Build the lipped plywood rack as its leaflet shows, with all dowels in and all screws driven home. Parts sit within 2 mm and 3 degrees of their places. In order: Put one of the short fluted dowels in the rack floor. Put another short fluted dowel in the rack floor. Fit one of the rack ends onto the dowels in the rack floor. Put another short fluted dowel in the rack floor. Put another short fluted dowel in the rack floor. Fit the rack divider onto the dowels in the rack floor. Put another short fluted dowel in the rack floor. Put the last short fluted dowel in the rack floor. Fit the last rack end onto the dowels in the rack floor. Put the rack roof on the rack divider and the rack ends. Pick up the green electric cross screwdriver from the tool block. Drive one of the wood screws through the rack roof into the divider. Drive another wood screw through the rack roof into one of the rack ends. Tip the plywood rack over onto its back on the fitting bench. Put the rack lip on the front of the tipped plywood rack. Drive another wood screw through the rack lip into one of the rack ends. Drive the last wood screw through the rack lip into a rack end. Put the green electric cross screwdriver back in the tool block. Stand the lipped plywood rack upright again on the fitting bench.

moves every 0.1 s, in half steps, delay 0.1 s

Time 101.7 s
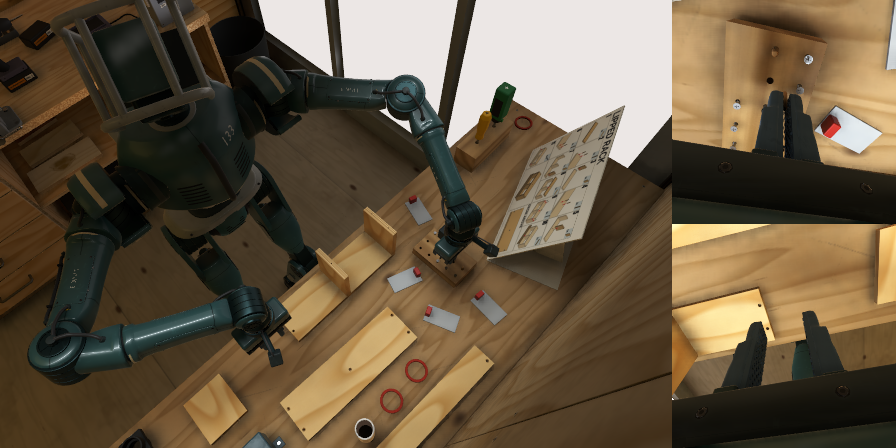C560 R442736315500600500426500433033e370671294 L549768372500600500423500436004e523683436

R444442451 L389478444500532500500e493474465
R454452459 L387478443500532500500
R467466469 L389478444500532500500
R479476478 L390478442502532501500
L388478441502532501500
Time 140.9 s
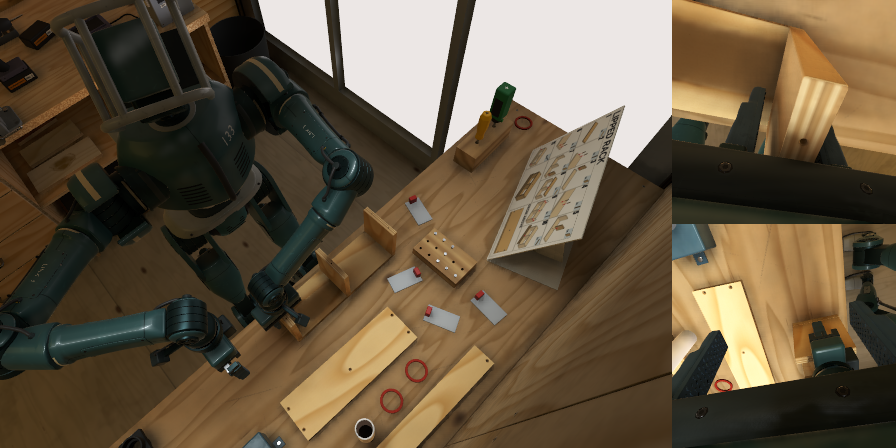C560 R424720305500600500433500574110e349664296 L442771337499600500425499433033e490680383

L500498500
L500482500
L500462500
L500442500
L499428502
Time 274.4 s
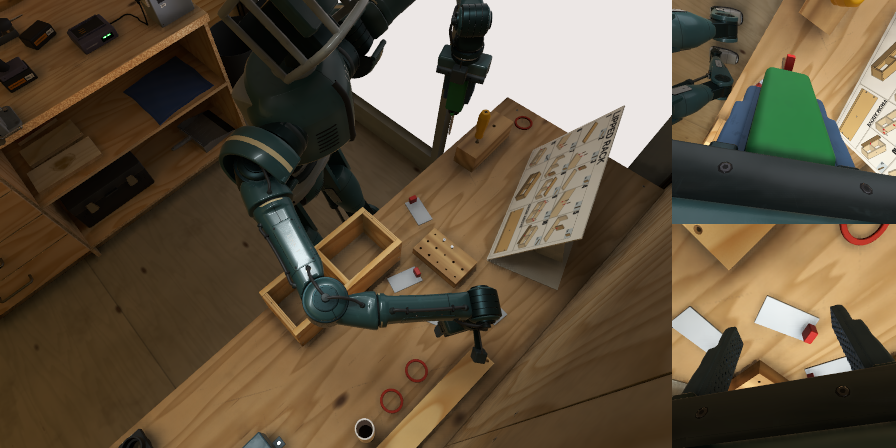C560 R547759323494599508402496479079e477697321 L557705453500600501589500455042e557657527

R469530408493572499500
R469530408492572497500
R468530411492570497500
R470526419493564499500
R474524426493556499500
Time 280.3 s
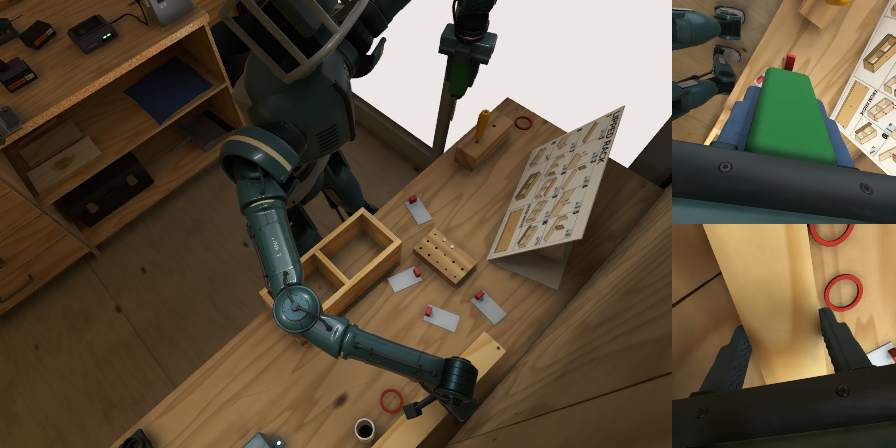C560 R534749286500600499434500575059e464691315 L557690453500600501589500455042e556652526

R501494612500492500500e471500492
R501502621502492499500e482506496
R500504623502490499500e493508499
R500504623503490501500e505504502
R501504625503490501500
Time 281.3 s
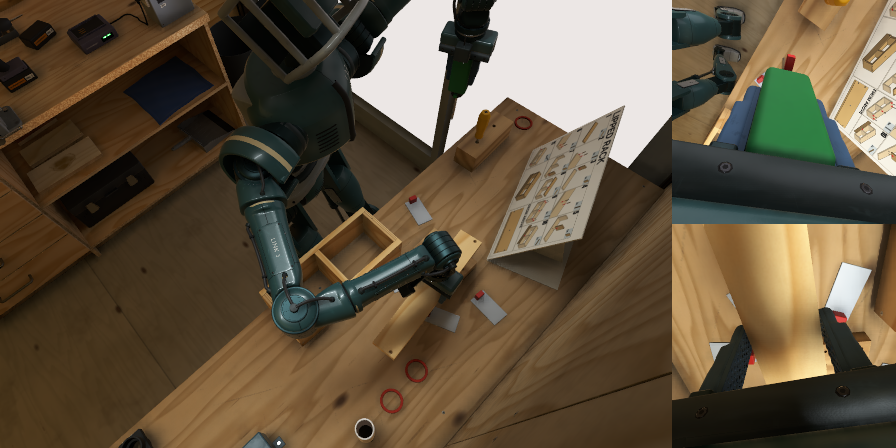C560 R534747348501600500423501563059e465694316 L557689453500600501589500455042e556652525

R501502625503490501500
R500502623502490499500
R500502623502490499500
R500502623502490499500
R500502623500492500500
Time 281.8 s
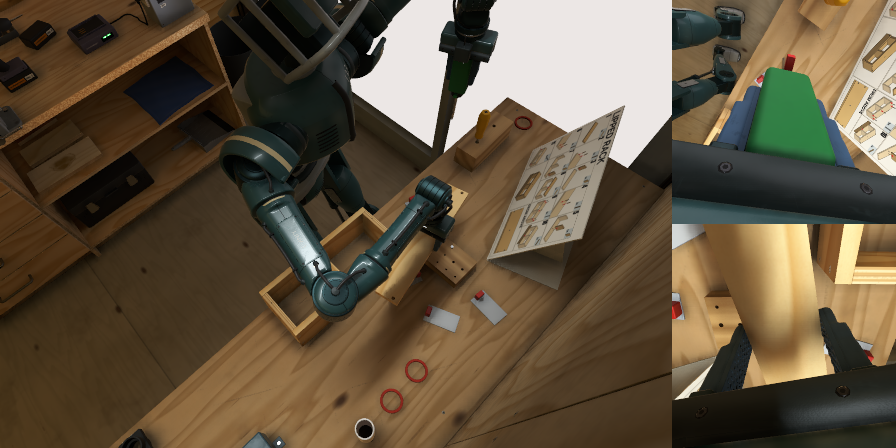C560 R533748381500600500417500556059e483697325 L557689453500600501589500455042e556652525

R499502622500492500500
R500502614502492499500
R499500599502492499500
R499500572502494499500e539498550
R499500547500496500500
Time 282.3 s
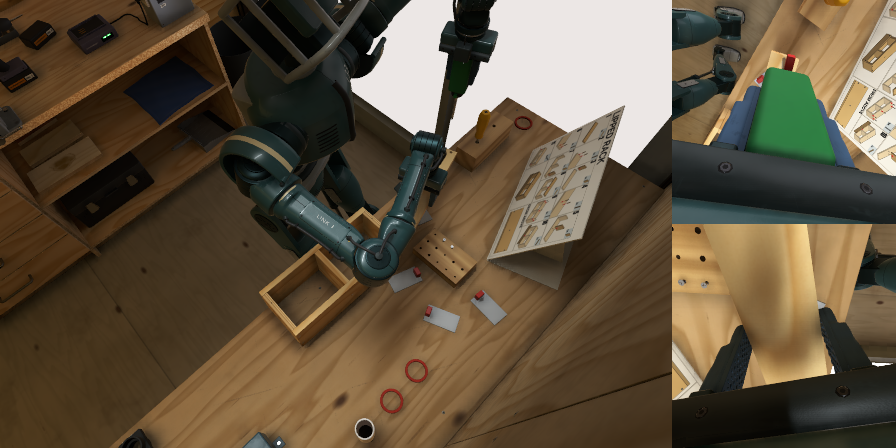C560 R533749412500600500413500550059e502700344 L557689453500600501589500455042e556652525

R500498522
hold
hold
hold
hold
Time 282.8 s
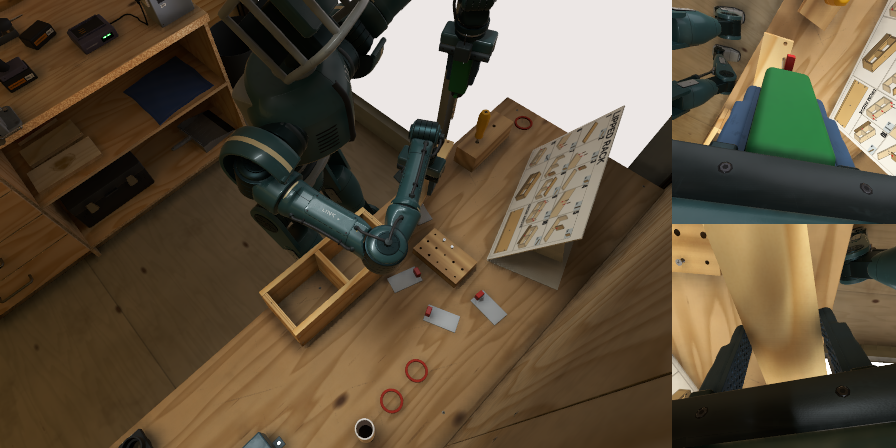C560 R533749419500600500412500548059e506699349 L557689453500600501589500455042e556652525

hold
hold
L499498503
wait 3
B499499498
B496495494
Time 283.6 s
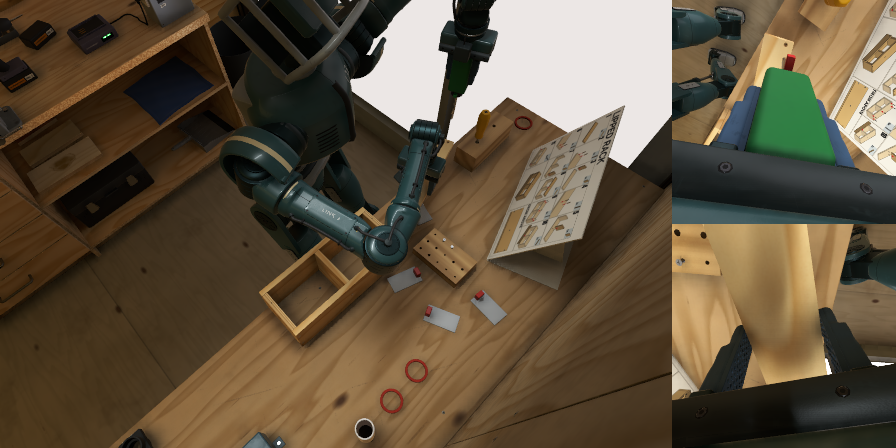C560 R533749419500600500412500548059e506699349 L557689453500600501589500455042e556652526

B492489489
B489483483
B486478477
B483474472
B480470469
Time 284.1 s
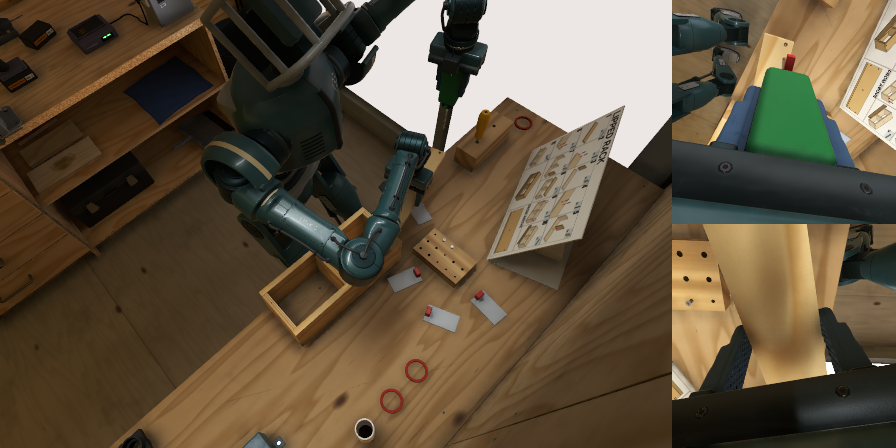C560 R523749409500600499415500553059e494699342 L549690442500600501586500450042e552652517

B477468466
B476466463
B476465462
B476465463
R500500500 B476466464
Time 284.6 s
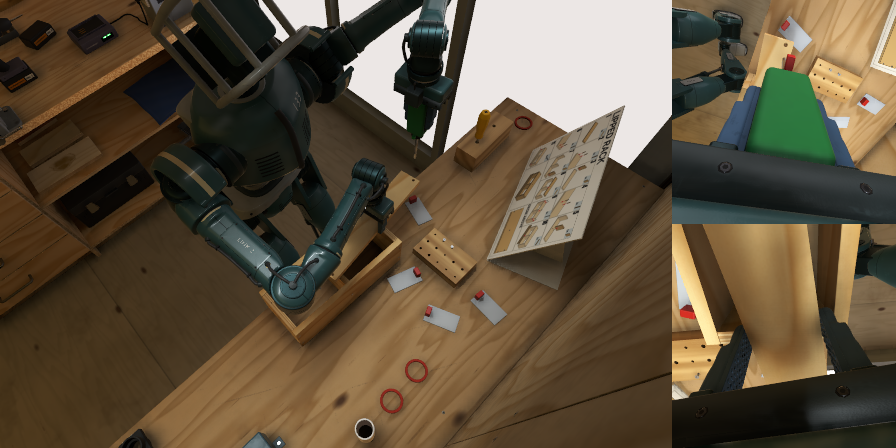C560 R497749391500600500423500564059e461699329 L527689420500600501579500438042e542652494

B478468465
B480471468
B483474473
B486479478
B489484482
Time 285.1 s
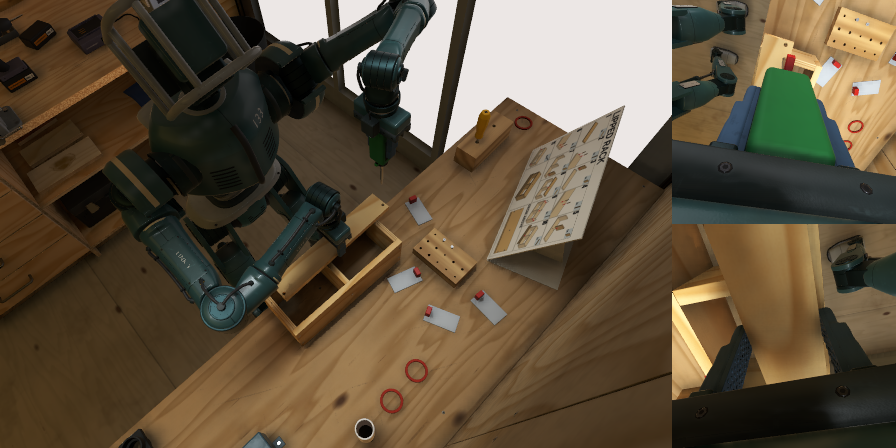C560 R473750378500600500432500573059e428700320 L506689403501600501571500430042e529652474

B492489488
B496494494
hold
hold
hold
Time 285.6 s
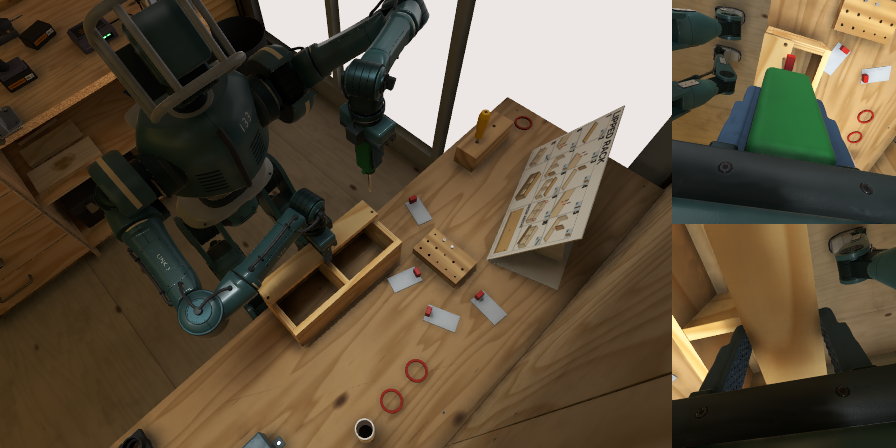C560 R467750375500600500434500575059e417700318 L501689399501600501569500427042e524652468

hold
hold
hold
hold
R499512499
R498524496500498503500
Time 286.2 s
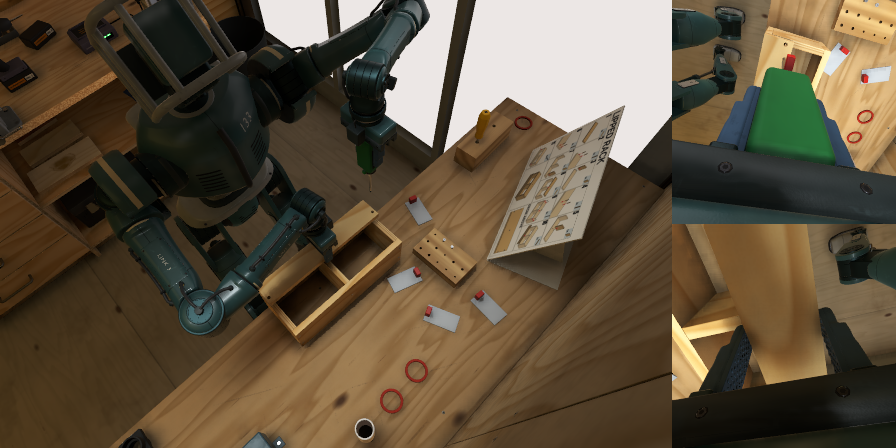C560 R467750375500600499434500575059e418699318 L501689400501600501569500427042e524652468

R498524496
R500516500
R500508500
hold
hold
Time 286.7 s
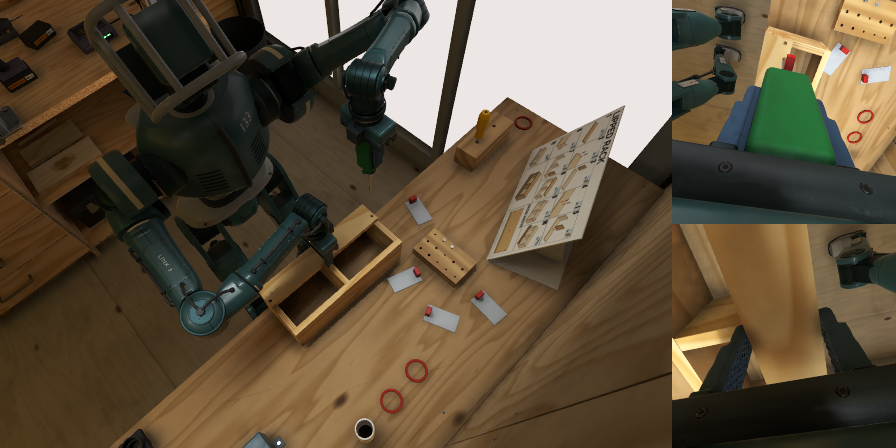C560 R467754374499600499433500574059e417702319 L501689400501600501569500427042e524652468

R500498500
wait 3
R500500500500500500514
R500500500500500500510
hold
hold
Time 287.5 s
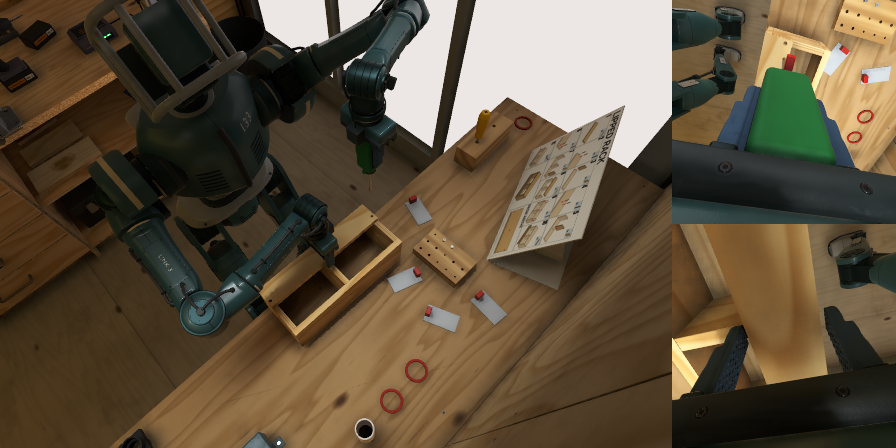C560 R467754374499600500433499574069e417702319 L501689400501600501569500427042e524652468

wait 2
R500486500
R500472500
R500464500
R500464500
R499462501
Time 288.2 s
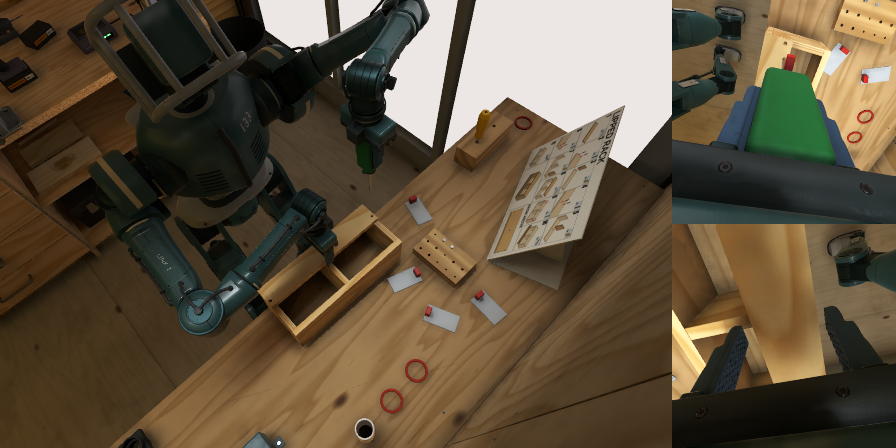C560 R467748374499600499433500574069e418699318 L501689400501600501569500427042e524652468

R500464500
R500476500
hold
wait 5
R501500499
hold
